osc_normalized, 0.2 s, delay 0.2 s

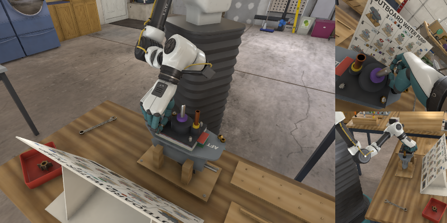R 417 -457 192, 0 0 -100, 45 -89 0, 0, tips 16 36 106, 21 58 107, 6 43 70, -9 40 62, -21 40 57. Base. Camera 781 -631 562, -70 38 -61, 47 88 1

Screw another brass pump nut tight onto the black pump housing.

[-0.003, -0.008, 0.000, -0.011, 0.000, 0.593, 0.90, 0.000, 0.000, 0.000, 0.000, 0.000, 0.000, 0.000, 0.000, 0.000, 0.000, 0.000, 0.000, 0.000, 0.000, 0.000, 0.000, 0.000, 0.000]
